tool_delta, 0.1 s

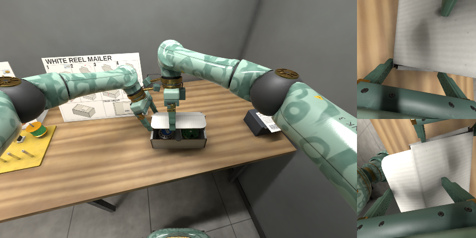R -21 400 341, 1 94 -35, -1 35 94, 110. L -115 488 408, 36 92 -17, -10 -15 -98, 101. Base. Head 0 50. Camera 566, 0 76 65, 100 0 0

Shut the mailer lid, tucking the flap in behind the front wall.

R500516513478501501499 L498501506500500502495 B500500501 E501500
